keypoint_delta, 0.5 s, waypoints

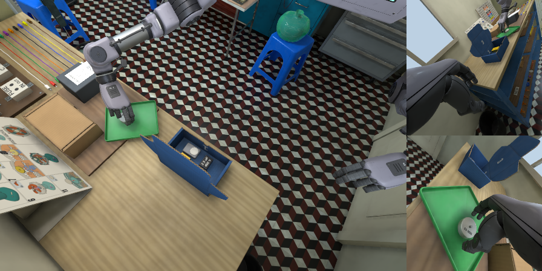R -269 660 413, -16 98 -13, 62 0 -78, 65, tips 15 7 125, 24 87 126, 5 87 125, -11 40 66, -27 38 59. L 444 532 148, -25 97 -6, 94 25 23, 45, tips 15 -17 124, 23 -77 125, 5 -77 125, -11 -40 66, -27 -38 59. Base. Camera 1506, 5 89 45, 100 -6 0

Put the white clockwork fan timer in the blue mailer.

R500514500503500496497501503t500502500i500499500m500499500r500500500l500500500 L500500500504501501496499499t500500500i500499500m500499500r500499499l500500500
